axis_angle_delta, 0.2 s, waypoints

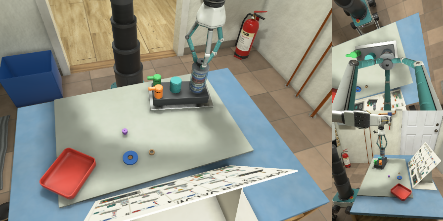R 477 185 984, 0 0 -100, 75 66 0, 28, tips 0 -21 199, 16 10 198, -18 10 199. Base. Camera 1054 -147 1484, -61 23 -76, 30 95 5

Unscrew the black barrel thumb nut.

position: -0.1 0.0 0.1; rotation: 0.27 0.69 -0.67 0.3; gripper: 1.5; thumb: 0.0 -0.1 0.0; index: 0.1 0.0 0.0; middle: -0.1 0.0 0.0
base: 0.0 0.0 0.0
